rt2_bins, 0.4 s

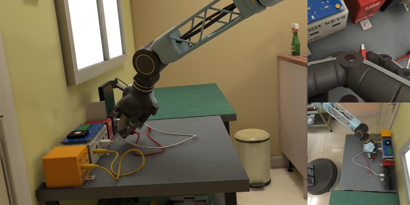R 871 -205 843, 24 -52 -82, -74 -65 19, 3, tips 0 -6 164, 30 -54 60, 0 20 174, -30 -55 59. Camera 1006 782 1126, -22 -96 -20, -97 24 -10

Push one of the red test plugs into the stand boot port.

0 126 124 109 124 132 128 255 128 128 128 128 128 128 128 128 128 128 128 128
